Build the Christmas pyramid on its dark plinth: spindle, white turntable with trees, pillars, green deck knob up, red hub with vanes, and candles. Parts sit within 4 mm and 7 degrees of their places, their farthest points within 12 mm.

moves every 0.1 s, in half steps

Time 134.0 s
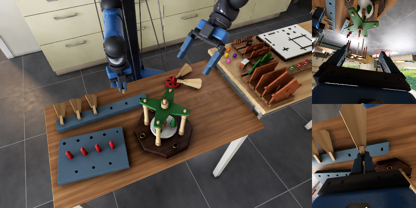C552 R463669406499600500594501535011e449614483 L527608374449572453568500426094e540565479

R580492563500504500500
R579500564503504500500
R579508564
R580516563
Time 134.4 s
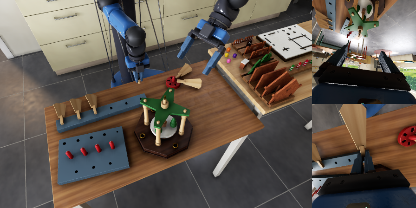C552 R481670420498600501594502533011e445614490 L527608374449572453568500426094e540565479

R579520561502502499500
R581522557503502500500
R585524553503502500500
R588528548
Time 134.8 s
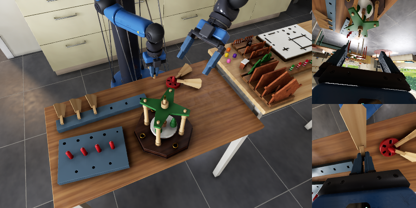C552 R499675433497600502595502532011e442614487 L527608374449572453568500426094e540565479

R589528545502502499500
R584528539
R574526531
R558520521
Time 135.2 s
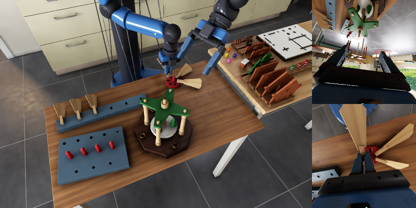C552 R516680441497600502595502531011e448614480 L527608374449572453568500426094e540565479

R539512514
R519506507
hold
hold
